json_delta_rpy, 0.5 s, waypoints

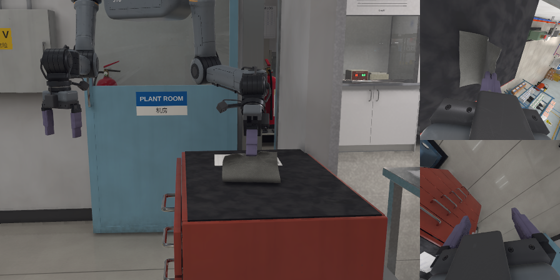R 463 -18 1039, 0 0 -100, 0 -100 0, 94. L 360 537 1005, 58 19 -79, 75 25 61, 2. Camera 1430 903 1271, -89 -41 -20, -41 91 -1

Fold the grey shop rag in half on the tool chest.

{"right": {"position": {"x": 0.2, "y": -0.1, "z": -0.1}, "rotation": {"roll": 0.0, "pitch": 0.0, "yaw": -0.1}}, "left": {"position": {"x": -8.4, "y": -0.6, "z": -7.1}, "rotation": {"roll": 0.2, "pitch": -0.6, "yaw": -0.1}, "grip": 0.00}}
